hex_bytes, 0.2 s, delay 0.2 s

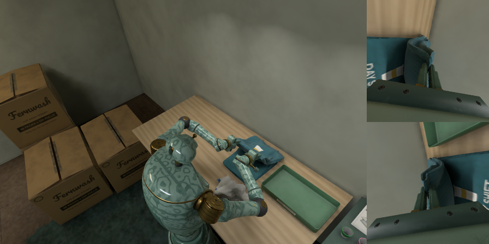R 335 1252 952, 71 49 51, -40 87 -28, 7. L 223 1254 1099, 71 50 50, 41 -87 28, 6. Base. Camera 1428, -10 67 74, 99 14 0

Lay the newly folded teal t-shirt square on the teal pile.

80A8F27987AB80D801F4C7F970E79A841804808F78800800800
